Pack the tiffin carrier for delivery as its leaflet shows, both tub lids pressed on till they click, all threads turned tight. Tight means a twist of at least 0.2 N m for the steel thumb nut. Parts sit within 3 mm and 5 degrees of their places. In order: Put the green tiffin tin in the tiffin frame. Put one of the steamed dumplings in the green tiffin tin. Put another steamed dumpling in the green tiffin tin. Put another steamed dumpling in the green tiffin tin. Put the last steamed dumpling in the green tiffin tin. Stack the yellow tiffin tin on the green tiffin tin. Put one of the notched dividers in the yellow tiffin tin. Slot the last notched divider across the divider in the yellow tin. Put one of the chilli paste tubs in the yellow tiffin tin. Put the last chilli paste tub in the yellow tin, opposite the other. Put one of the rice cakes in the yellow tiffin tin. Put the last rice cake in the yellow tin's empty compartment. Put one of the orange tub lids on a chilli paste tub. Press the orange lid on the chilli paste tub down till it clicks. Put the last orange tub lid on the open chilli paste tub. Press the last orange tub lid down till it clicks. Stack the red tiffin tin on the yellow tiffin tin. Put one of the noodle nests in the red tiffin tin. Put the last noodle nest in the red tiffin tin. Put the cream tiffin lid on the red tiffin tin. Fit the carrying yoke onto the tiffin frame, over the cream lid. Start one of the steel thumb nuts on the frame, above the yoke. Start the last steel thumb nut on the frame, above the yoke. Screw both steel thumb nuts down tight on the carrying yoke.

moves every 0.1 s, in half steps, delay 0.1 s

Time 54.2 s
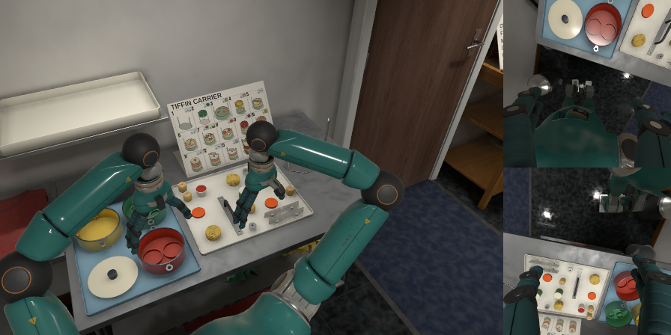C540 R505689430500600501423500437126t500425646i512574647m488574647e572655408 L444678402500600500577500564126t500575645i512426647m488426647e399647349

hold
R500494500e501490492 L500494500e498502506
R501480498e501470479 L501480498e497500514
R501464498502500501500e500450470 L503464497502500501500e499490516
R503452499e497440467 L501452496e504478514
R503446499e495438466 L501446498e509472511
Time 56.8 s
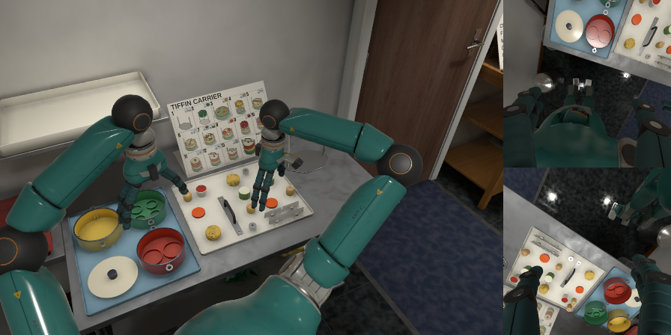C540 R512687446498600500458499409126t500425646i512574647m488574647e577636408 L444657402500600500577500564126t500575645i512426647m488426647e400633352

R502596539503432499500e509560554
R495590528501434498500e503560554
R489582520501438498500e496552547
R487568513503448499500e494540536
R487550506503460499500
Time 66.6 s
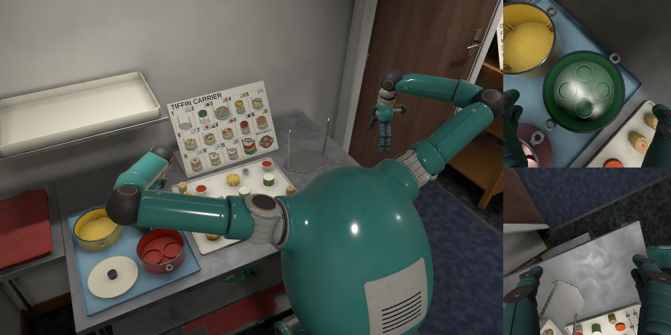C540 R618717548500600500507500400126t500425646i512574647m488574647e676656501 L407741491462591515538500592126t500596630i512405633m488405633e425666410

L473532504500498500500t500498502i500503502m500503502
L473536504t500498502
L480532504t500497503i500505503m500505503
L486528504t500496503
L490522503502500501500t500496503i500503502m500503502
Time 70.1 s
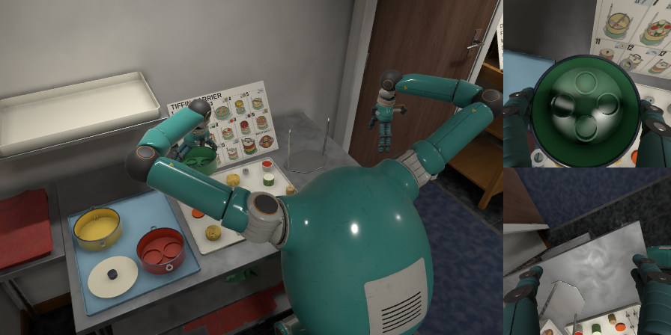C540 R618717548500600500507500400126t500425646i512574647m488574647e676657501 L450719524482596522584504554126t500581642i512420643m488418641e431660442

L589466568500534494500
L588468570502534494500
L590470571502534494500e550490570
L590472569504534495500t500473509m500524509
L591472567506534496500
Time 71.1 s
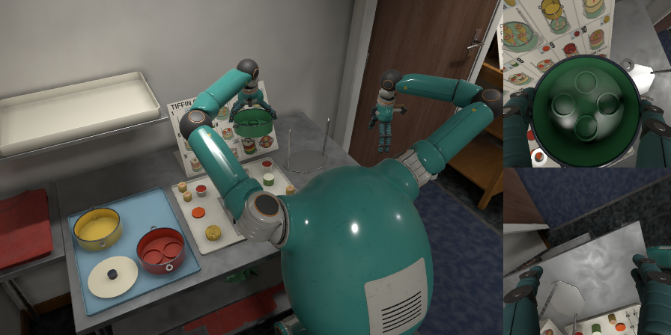C540 R618717548500600500507500400126t500425646i512574647m488574647e676656501 L502703561507596528599496490126t500582642i512420643m488418642e461658480

L600484560510536497500t500472509i500519506m500523508
L602494560511536499500
L601506558513536500500
L592526553513532500500
L577542548511526499500
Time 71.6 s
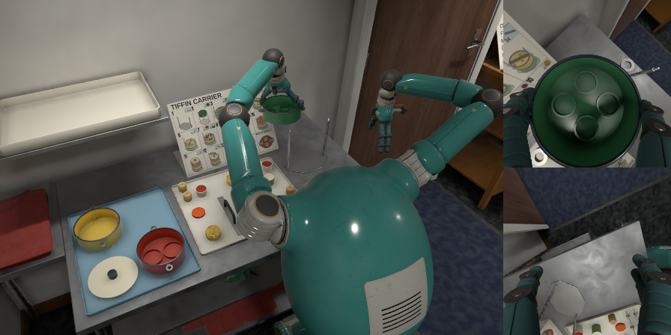C540 R618717548500600500507500400126t500425646i512574647m488574647e676656501 L531700577519593531589497455126t500582642i512420643m488418642e489661492

L553546535508518501500
L529538521506510500500
L509520510
hold
L500498500500500500500
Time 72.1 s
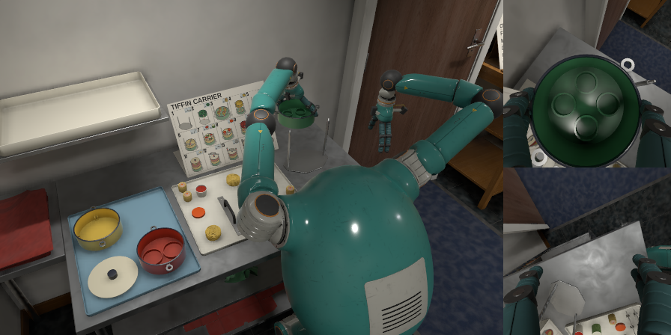C540 R618717548500600500507500400126t500425646i512574647m488574647e676656501 L544710585524591533581499442126t500582642i512420643m488418642e506668495

hold
hold
hold
hold
L516502484499486502500
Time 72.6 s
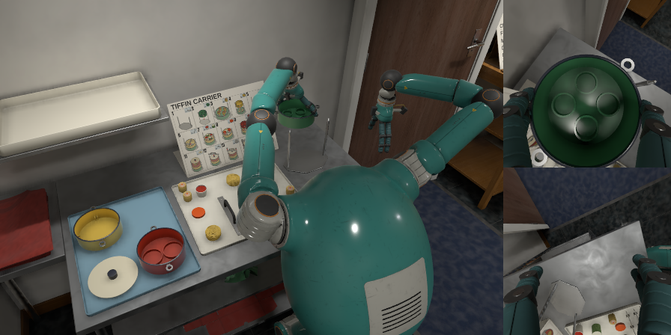C540 R618717548500600500507500400126t500425646i512574647m488574647e676656501 L544710585524591533581499442126t500582642i512420643m488418642e506668495

L530508468497474501500
L533510459498472499500
L533508454500478500500
L528506455500486500500e473478493
L524506455
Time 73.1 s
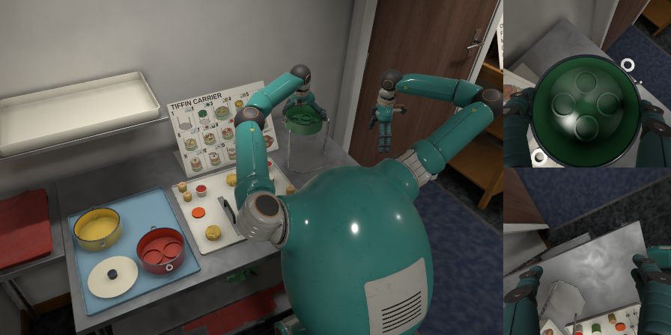C540 R618717548500600500507500400126t500425646i512574647m488574647e676656501 L552712575516591537591500459126t500582642i512420643m488418642e497665495

L518506460
L513506468498500499500
L508504484
hold
hold
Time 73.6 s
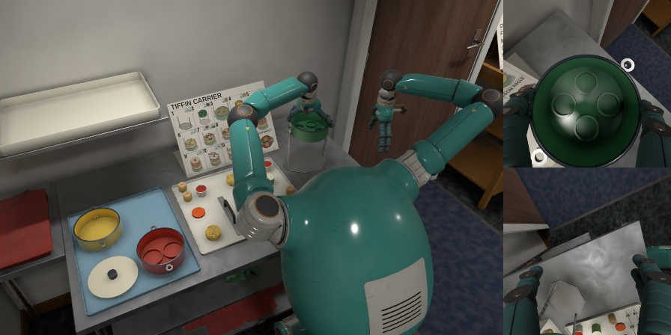C540 R618717548500600500507500400126t500425646i512574647m488574647e676656501 L555714567516592537592500461126t500582642i512420643m488418642e492662493

hold
L500500500
L500502500
L500504500t500471509i500518506
L501506498
L501506498
L500506500
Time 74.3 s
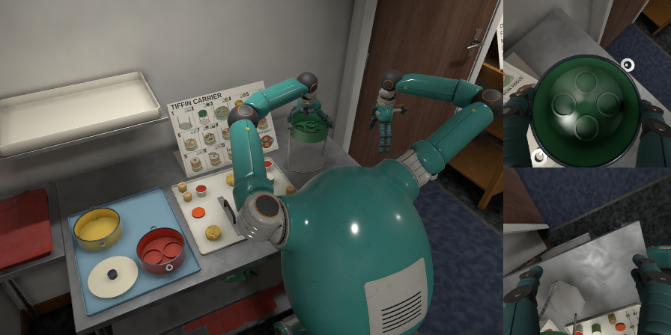C540 R618717548500600500507500400126t500425646i512574647m488574647e676656501 L556715567516592537592499461126t500582642i512420643m488418642e492663493

L500508500
L500508500
L500506500
hold
hold
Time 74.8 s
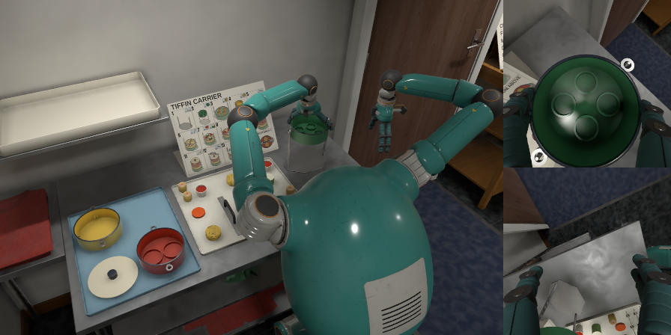C540 R618717548500600500507500400126t500425646i512574647m488574647e676656501 L556717567516592537592499461126t500582642i512420643m488418642e492664494

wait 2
L499500502
L499502502499500497500
L500506500
L498506499500500500500
L500506500
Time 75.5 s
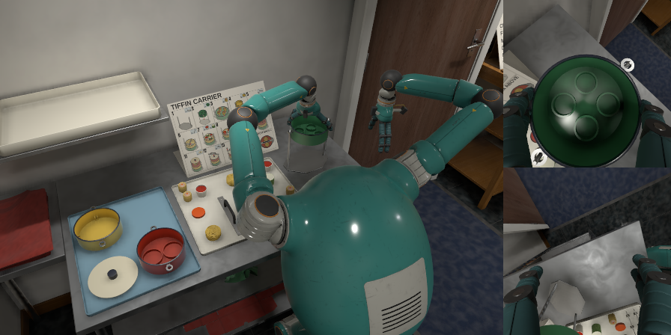C540 R618717548500600500507500400126t500425646i512574647m488574647e676656501 L556718568517592536592498461126t500582642i512420643m488418642e492665494

L500504500
hold
hold
hold
L500522500
L500546500
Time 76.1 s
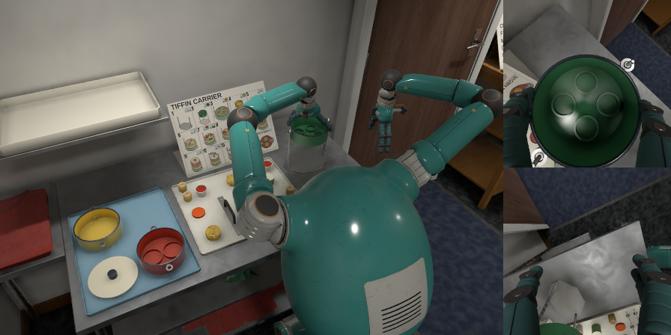C540 R618717548500600500507500400126t500425646i512574647m488574647e676656501 L556719568517592536592499461126t500582642i512420643m488418642e492665494

L500558500
L500556500
L500560500
L500558500
L500556500
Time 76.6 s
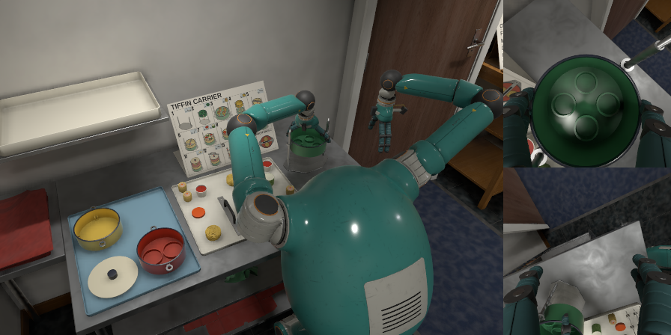C540 R618717548500600500507500400126t500425646i512574647m488574647e676656501 L556734568517592536592498461126t500582642i512420643m488418642e491673495

L501556498
L500548500
L500540500
L500526500i500517506m500524508
L501518498
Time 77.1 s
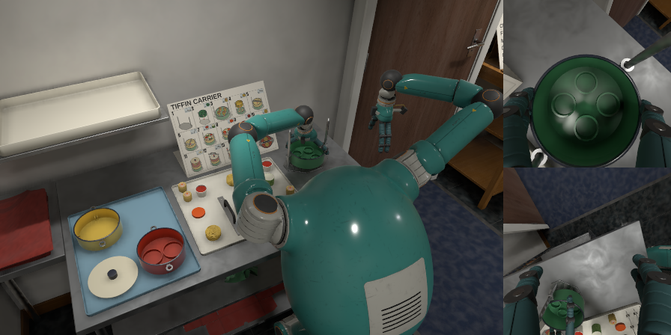C540 R618717548500600500507500400126t500425646i512574647m488574647e676656501 L556748568517592536592499461126t500582642i512420643m488418642e492681496

hold
L500502500
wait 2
Lt500479507i500513505m500518507
Lt500493503i500504502m500506503
Lt500501500i500499500m500499500
Lt500502499i500498499m500498499
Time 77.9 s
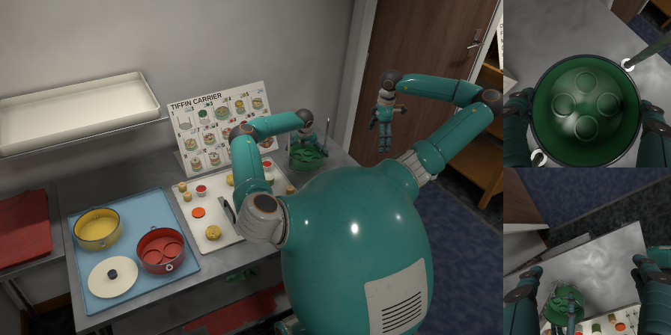C540 R618717548500600500507500400126t500425646i512574647m488574647e676656501 L556750568517592536592499461126t500582641i512420642m488418641e492682496

Lt500502498i500497498m500498498
Lt500503498i500496497m500497497
Lt500510492i500490493m500490493
Lt500508494i500492495m500492495
Li500495496m500496497
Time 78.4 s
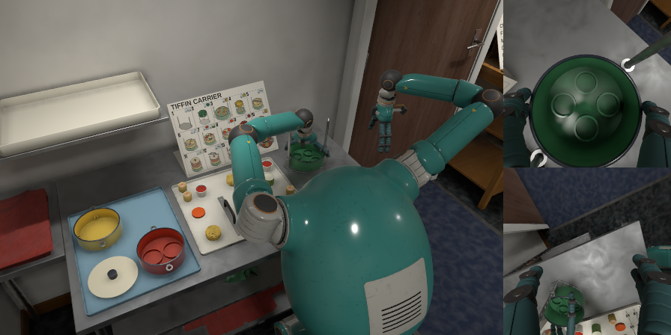C540 R618717548500600500507500400126t500425646i512574647m488574647e676656501 L556751568517592536592499461126t500588638i512414639m488412638e492682496

Li500498498
hold
hold
L495470496
R496500499500498500500t500502500i500499500m500499500 L491436495498498499500
R473504486498488499500t500504501i500497501m500497501 L487408494498496499500
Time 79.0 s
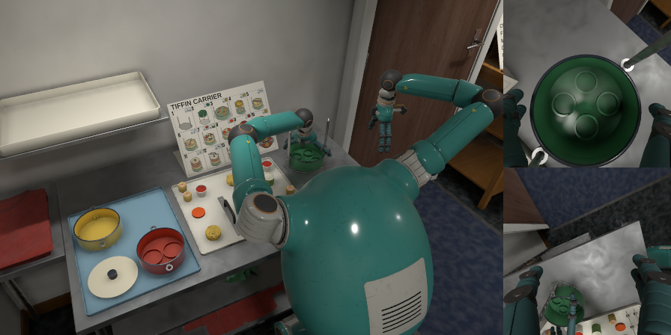C540 R618717548500600500507500400126t500425646i512574647m488574647e676656501 L555748567517592536592499461126t500593633i512408635m488408635e491681496

R449510476498476499500t500503500i500497500m500497500 L484394492498496499500
R434514471498470499500t500504501i500497501m500497501 L481386493496496499500
R429516467496468499500t500511503i500491502m500491502 L479386493494496500500
R427516466496466499500t500503499i500497499m500497499 L477386494494494500500
R427516466496466501500i500498499 L470390496494492500500i500499500m500499500
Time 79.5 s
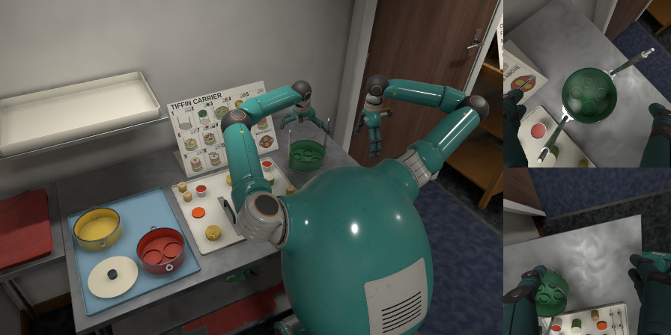C540 R604720542501600498529498404119t500432647i512569648m488569648e672670515 L550719566516593534593497465126t500593633i512408635m488408635e487665493

R425516466496466501500t500499498i500500498m500500498 L460400499492488499500
R425516466496464501500t500502499i500497499m500497499e431542559 L451420500490486499500
R423516465496464501500t500504500i500496500m500495500e425520552 L439460498487484500500
R421516464496464501500t500504500i500495500m500495500e421510547 L430498493485480499500t500501499i500500499e478492490
R422518463496464501500t500503500i500495500m500495500e418504542 L419536483485478499500
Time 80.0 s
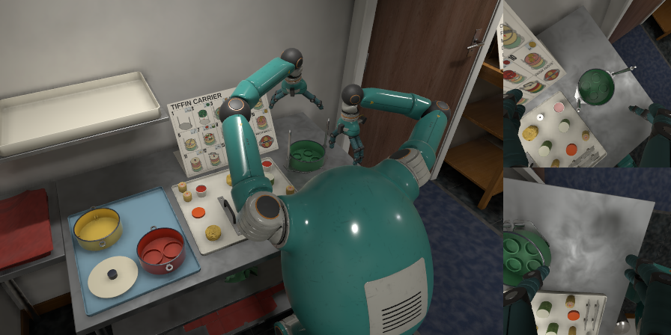C540 R582725532503600495559494419110t500436646i512563647m488563646e653684533 L538696565513595528597494476126t500593633i512407635m488407634e486654490

R422516463495464502500t500506500i500495500m500495500e414508536 L413554470487478500500
R422518463493464502500t500507500i500495500m500495500e413510531 L410560454487478500500
R421516464495464502500i500495500m500495500e413502525 L412546442489478501500i500498499m500499499
R421516464495464502500t500506500i500495500m500495500e411510520 L413540434492480499500
R426516464495464502500i500495500m500494500e411520514 L415532428494482498500
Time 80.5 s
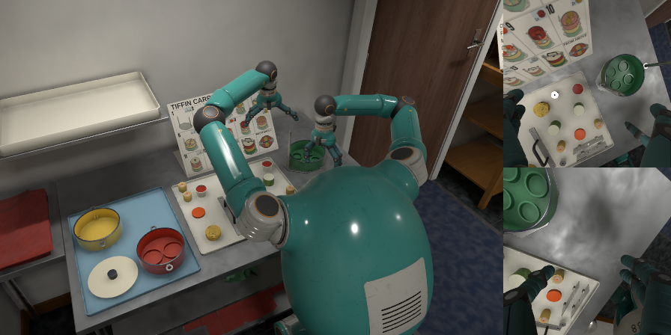C540 R560730523505599491583491445095t500444646i512556647m488556646e629686543 L514708555509598519600492499126t500594632i512408635m488407634e466658483

R427518466494466504500t500506500i500495500m500494500e415522507 L414528424494480498500
R427516466494466504500i500495500m500494500 L417522423494482498500t500501499i500498499
R429516467494468504500t500506500i500495500m500494500 L417520421494482498500
R431516468496468505500i500495500m500494500 L415518420494482498500
R433514468496468505500t500506500i500495500m500495500 L415516420494482498500e444500411
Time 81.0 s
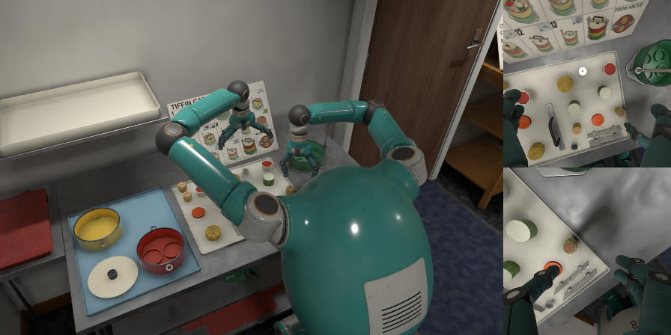C540 R539734514506599487597491476079t500451646i512549647m488547646e605691545 L490716534507598516598490517126t500595632i512406633m488406634e442660463

R433514468495468502500i500495500m500495500 L417516421494480498500e453500410
R433516468495470502500t500506500i500495500m500495500 L417516423494480500500e460500408
R433518468494470504500t500504500i500495500m500495500 L415518422494480500500m500499500
R432514470496468507500t500504500i500495500m500495500 L416514425494480498500
R429518467494468506500t500505500i500495500m500495500 L413518426494480498500
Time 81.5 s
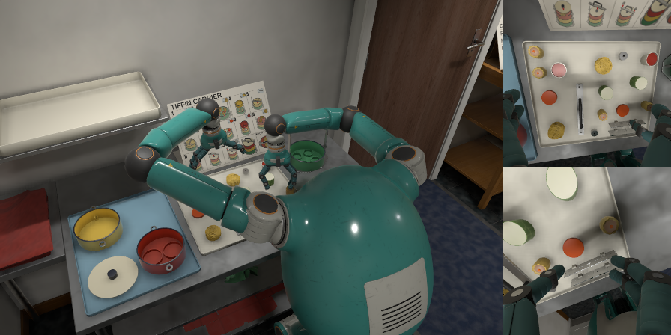C540 R520739505508598484600493507064t500459646i512541647m488540646e584695540 L466720513506599513593490535126t500595631i512405633m488406634e429660438

R425518466494466506500t500505500i500495500m500495500 L411518427494478500500
R425520466494466506500t500505500i500495500m500495500 L410520429494476500500
R436518472496470505500t500504500i500495500 L410522431494476500500
R454514480499480504500t500505499m500497500 L410524435494476500500
R476508490499490504500t500501500m500499500 L408524437493474502500
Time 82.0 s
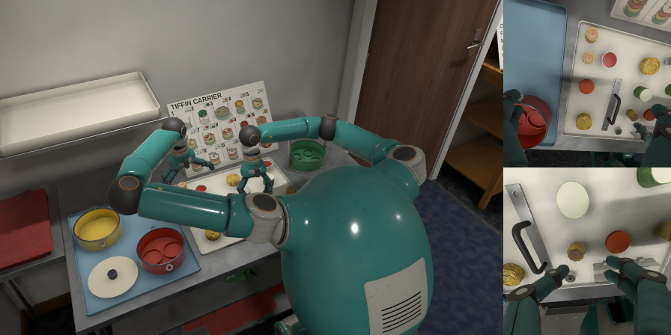C540 R501744497509598481593498538051t500466646i512534647m488533646e565697531 L441725493505599509583491555126t500595631i512405633m488405634e425663413

L408524437493474502500
L407526438493474502500
L404528440493474502500
L409526444493474502500
L416522448495476502500
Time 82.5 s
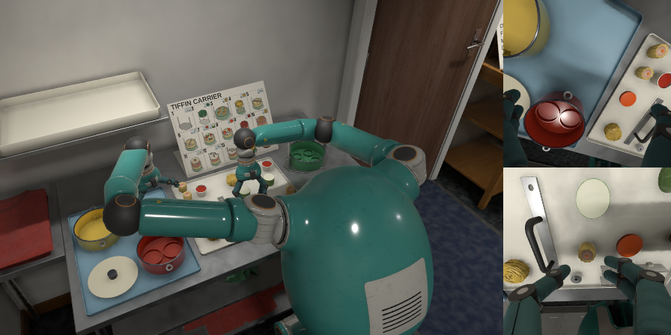C540 R498745495508598481591500542048t500467646i512533647m488532646e563697529 L414733475502600504567496574126t500595631i512405633m488405634e427664399

L434516458495482502500
L457510472497488503500
L479506487
L493500496499498502500
hold
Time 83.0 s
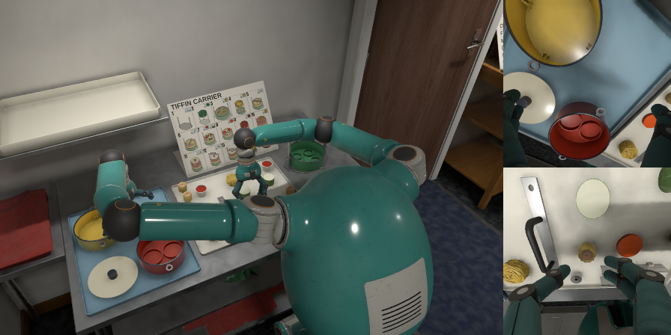C540 R498745495508598481591500542048t500467646i512533647m488532646e563697529 L399737465501600501555499584126t500595631i512405633m488405634e427664397

hold
R497510503t500501500
R494522504t500504499i500497500m500497500
R496528505t500504500
R497528503t500502500i500498500m500498500
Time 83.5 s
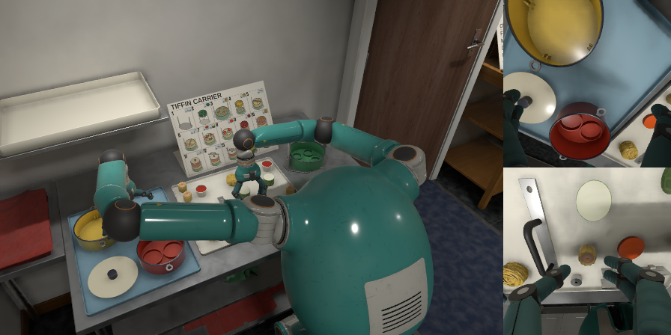C540 R497747496509598481591500542047t500468645i512532647m488532646e563698529 L399737465500600500555500584126t500595631i512405633m488405634e427664397

R497528501t500504499i500497499m500497499
R500524500t500501500i500499500m500499500
R500514500t500504500i500497500m500497500
Rt500501501
Rt500502500m500499500
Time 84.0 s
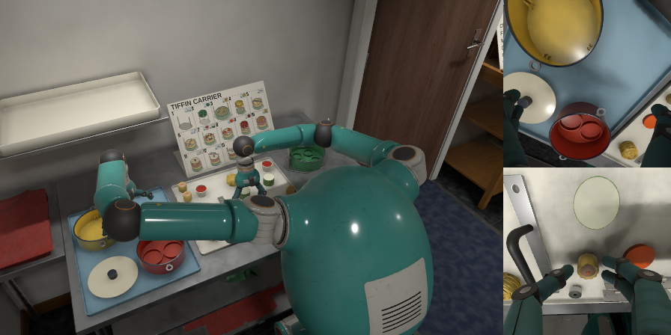C540 R497754497509598481591500542039t500472645i512529646m488528646e563701528 L399737465500600500555500584126t500595631i512405633m488405634e427664397

Rt500504499i500497500m500497500
Rt500507500i500493500m500493500
Rt500509500i500489500m500489500
Rt500501500i500498500m500499500
Rt500503499i500499499m500498499
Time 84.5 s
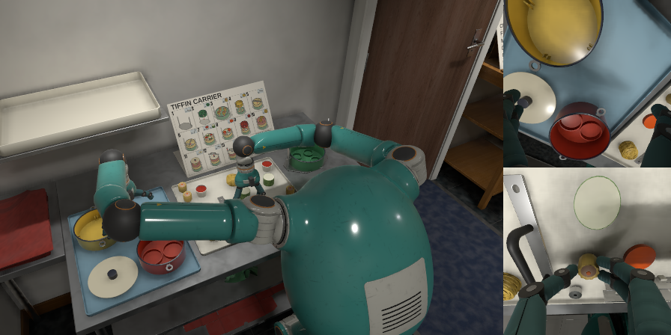C540 R497754497508598481591500542025t500479646i512520647m488522647e563701528 L399737465500600500555500584126t500595631i512405633m488405634e427664397

Ri500501499
Rt500505499i500497499m500496499
Ri500497500
hold
hold
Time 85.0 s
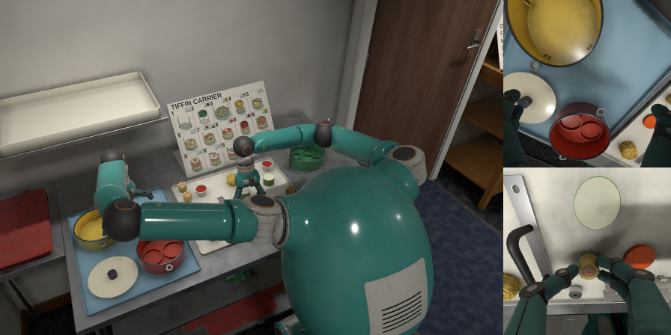C540 R497754497508598481591500542024t500480645i512521646m488522646e563701528 L399737465500600500555500584126t500595631i512405633m488405634e427664397

Rt500503499
R500498500
R504484501
R511468506501502498500
R530464519501508498500
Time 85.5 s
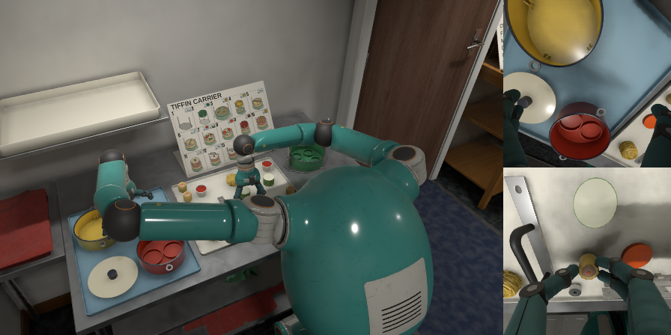C540 R497751497509598481591500541024t500480645i512520646m488522646e563701529 L399737465500600500555500584126t500595631i512405633m488405634e427664397

R552468533501512498500
R575468547501516498500
R587464560501522498500
R591466567501524498500
R588468570501522498500
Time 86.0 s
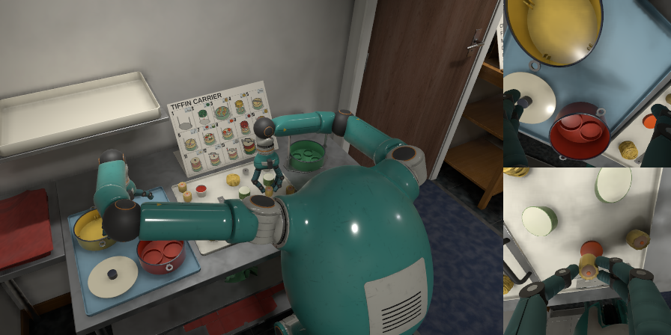C540 R516741508506598481596499527023t500480645i512520646m488521646e580697538 L399737465500600500555500584126t500595631i512405633m488405634e427664397

R588472575499522497500t500504499i500497499m500496499
R587476579499522497500
R583480579501522498500t500503499i500498499
R581484585500522500500m500497500
R576492587500522500500
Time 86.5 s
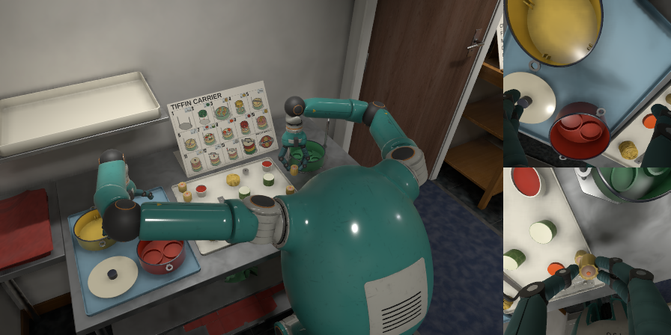C540 R540734529503598480600499505023t500480645i512520646m488521646e609692545 L399737465500600500555500584126t500595631i512405633m488405634e427664397

R570500592500524500500
R552516590498522499500
R528532584500520500500
R501544566500514500500 L499502502
R483552545500508500500i500498500m500497499
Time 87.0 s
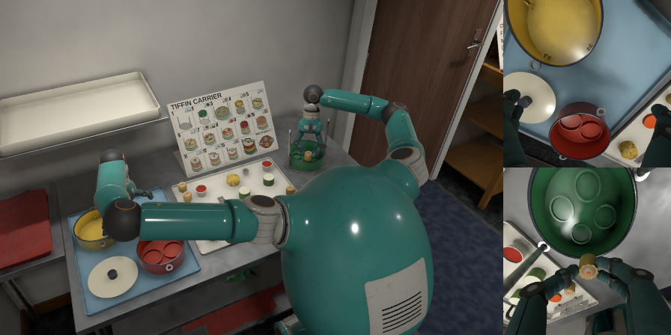C540 R554739553498598479599499485023t500480645i512520646m488521647e626692543 L399737465500600500555500584126t500595631i512405633m488405634e427664397

R481546523502504501500t500504499
R489534507
R497520501t500503499
hold
hold
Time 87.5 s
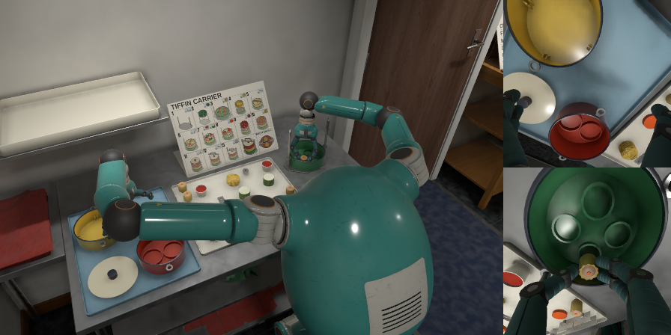C540 R551748557497598479598499482023t500480645i512520646m488521647e623697543 L399737465500600500555500584126t500595631i512405633m488405634e427664397

hold
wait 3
R502500505
R505500510
hold
hold
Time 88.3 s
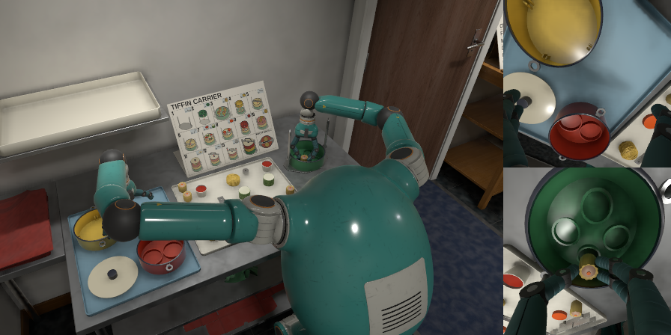C540 R552748559497598479598500482023t500480645i512520646m488521647e623697543 L399737465500600500555500584126t500595631i512405633m488405634e427664397

hold
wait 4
R502514501
R502528501
R502522501
R500506500t500502500i500499500
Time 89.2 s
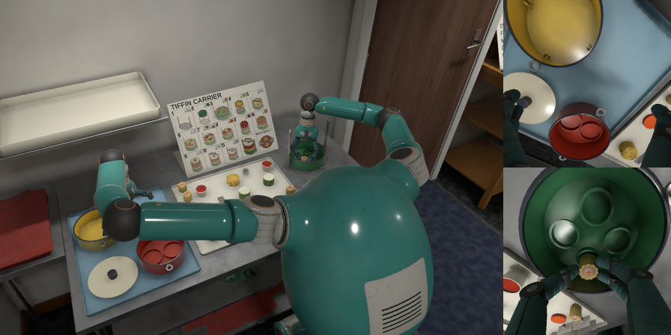C540 R552751559497598479598500482023t500480645i512520646m488521647e623698543 L399737465500600500555500584126t500595631i512405633m488405634e427664397

Rt500501500m500499500
Rt500499500i500501500m500501500
Rt500498500i500502500m500503500
Rt500496500i500504500m500504500
Rt500496500i500504500m500504500
Rm500502500
Rt500498500
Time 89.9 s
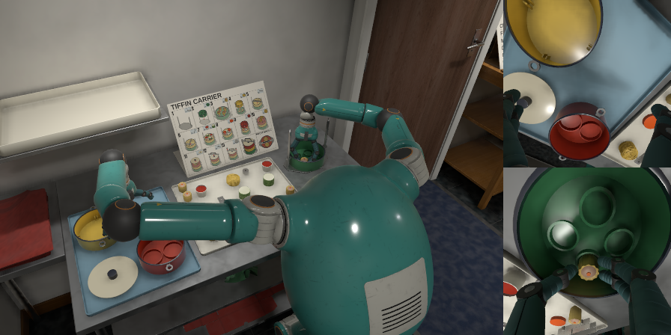C540 R552752559497598479598499482032t500476645i512524647m488525647e623699543 L399737465500600500555500584126t500595631i512405633m488405634e427664397

Rt500498500i500501500
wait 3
R500478500
R503456499500498500500
R513454494502490501500
R524466487506478500500t500499500i500501500m500501500
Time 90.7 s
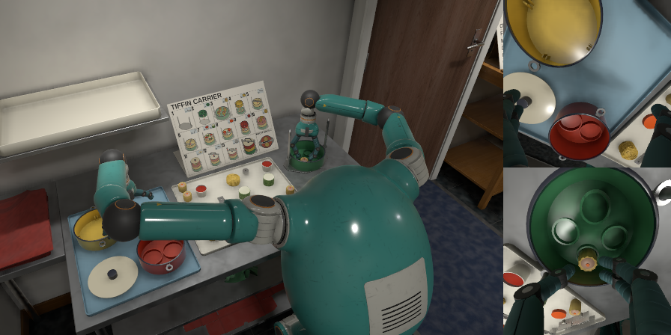C540 R553746558497598480599500484034t500474645i512525647m488525647e624696543 L399737465500600500555500584126t500595631i512405633m488405634e427664397

R534466476509460499500
R535460466510446501500t500498500i500502500m500502500
R525464458510440501500m500501500
R511474455509438499500i500502500m500502500
R495482452507436498500t500499500m500501500e486476504
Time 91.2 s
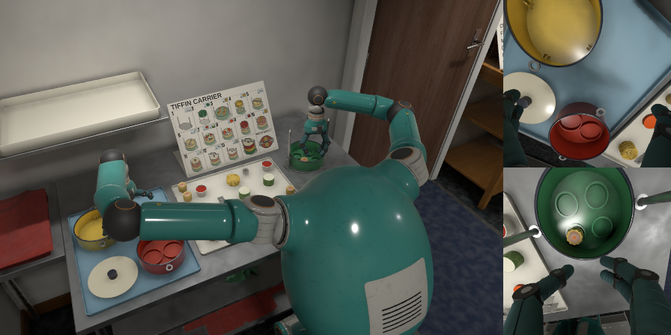C540 R560736550504599489596500529038t500472645i512527647m488527647e631691543 L399737465500600500555500584126t500595631i512405633m488405634e427664397

R481488449503436499500t500499500i500502500m500502500e475472506
R473494449501438498500t500499500m500501500e461486508
R467500448501438498500t500498500m500501500e455490508
R461504448501436498500i500501500m500501500e447488507
R458506450501436498500t500498500i500502500m500502500e441480505
